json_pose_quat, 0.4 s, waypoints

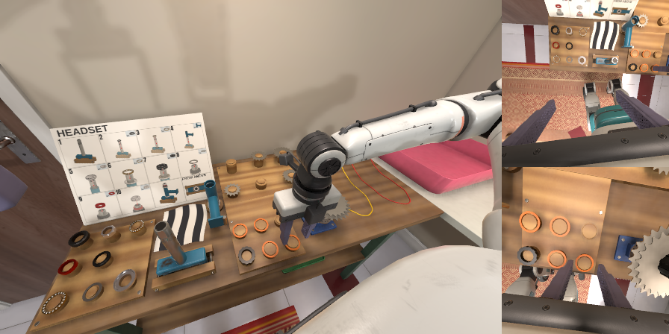R 294 -247 53, -1 0 -100, -19 -98 1, 52. L 304 153 385, 0 0 -100, 0 -100 0, 128. Base. Camera 146 -39 475, 68 -35 -64, -46 -89 0
{"right": {"position": [0.294, -0.247, 0.053], "rotation": [0.003, 0.995, -0.095, -0.003], "gripper": 0.052}, "left": {"position": [0.304, 0.153, 0.385], "rotation": [0.001, 1.000, 0.001, 0.000], "gripper": 0.128}, "base": [0.000, 0.000, 0.000]}

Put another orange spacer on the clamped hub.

{"right": {"position": [0.294, -0.245, 0.026], "rotation": [0.002, 0.995, -0.095, -0.002]}, "left": {"position": [0.304, 0.154, 0.384]}}
